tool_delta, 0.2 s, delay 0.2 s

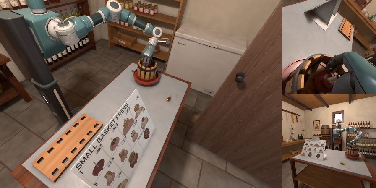R 102 579 876, -3 100 1, -46 0 -89, 52, tips 15 12 125, 24 78 126, 6 79 126, -10 43 56, -22 42 51. Base. Camera 1549, 6 72 69, 100 -8 0

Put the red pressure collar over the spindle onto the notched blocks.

R500500499500500500512t500493500i500509500m500508500r500500503l500499503 B500500500
